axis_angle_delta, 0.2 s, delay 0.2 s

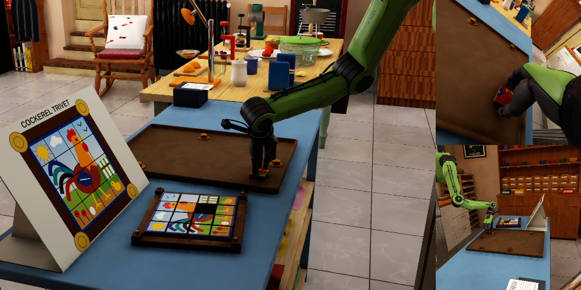R 275 -429 29, 0 -1 -100, -73 -68 1, 56, tips 15 11 124, 24 82 125, 6 83 125, -10 40 66. Base. Camera 976 634 605, -44 -82 -37, -88 47 1

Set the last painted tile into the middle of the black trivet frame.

position: 0.0 0.0 -0.6; rotation: 0.50 -0.33 -0.80 0.3; thumb: 0.0 -0.1 0.0; index: 0.0 0.0 0.0; middle: 0.0 0.0 0.0; ring: 0.0 0.0 0.0
base: 0.0 0.0 0.0
